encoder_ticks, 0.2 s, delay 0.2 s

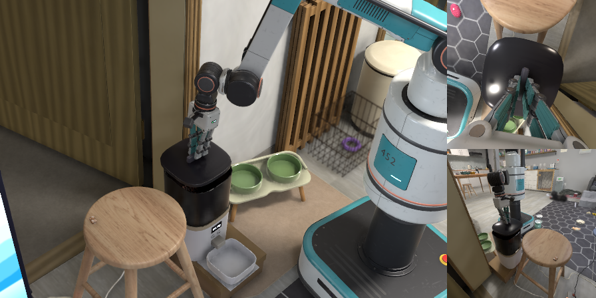R joints 48 73 163 5 87 -58, 458 -450 533, 12 2 -99, 16 -99 0, 13. Torso joints 13. Camera 1275 722 1851, -45 -58 -68, -82 57 6
2597,2874,3903,2110,3035,1392,13,13

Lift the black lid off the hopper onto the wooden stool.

2510,2871,3839,2098,3019,1537,0,13
